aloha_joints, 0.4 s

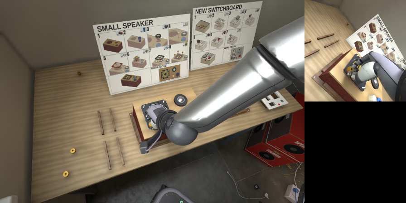R joints 147 24 9 134 58 45 -43, 428 -204 145, 0 0 -100, 84 -55 0, 5, tips 13 27 104, 13 51 105, 5 38 53, -8 36 47. Torso joints 818. Base. Camera 346 -8 630, 23 -47 -85, -82 -57 9
[2.570, 0.414, 0.163, 2.344, 1.015, 0.780, -0.743, 0.06, 0.013, 0.027, 0.104, 0.013, 0.051, 0.105, 0.005, 0.038, 0.053, -0.008, 0.036, 0.047, 0.818, 0.000, 0.000, 0.000]

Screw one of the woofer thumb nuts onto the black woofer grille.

[2.542, 0.362, 0.211, 2.313, 1.161, 0.836, -0.693, 0.00, 0.018, 0.043, 0.098, 0.015, 0.039, 0.101, 0.005, 0.038, 0.053, -0.008, 0.036, 0.047, 0.818, 0.000, 0.000, 0.000]
